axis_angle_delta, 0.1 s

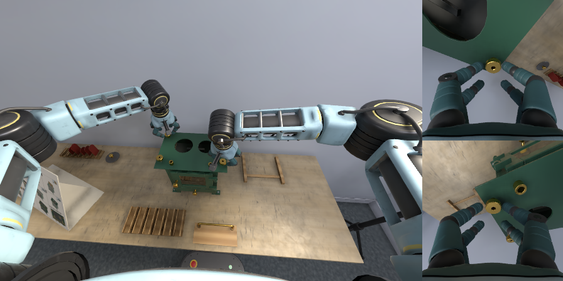R 454 -28 302, 24 -10 -97, 39 92 0, 31, tips 18 -23 131, 19 24 131, -19 23 131, -19 -24 131. L 579 228 303, 23 12 -97, -47 88 0, 30, tips 19 23 131, 19 -23 131, -19 -23 131, -19 23 131. Base. Camera 132 5 783, 64 4 -77, 6 -100 0

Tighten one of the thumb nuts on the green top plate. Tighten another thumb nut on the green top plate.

right position: 0.0 0.1 0.0; rotation: -0.21 0.08 0.97 0.3; gripper: 3.1; thumb: 0.0 0.0 0.0; index: 0.0 0.0 0.0; middle: 0.0 0.0 0.0; ring: 0.0 0.1 0.0
left position: 0.0 0.0 0.0; rotation: 0.40 -0.16 -0.90 0.1; thumb: 0.0 -0.1 0.0; index: 0.0 0.0 0.0; middle: 0.0 0.0 0.0; ring: 0.0 0.0 0.0
base: 0.0 0.0 0.0
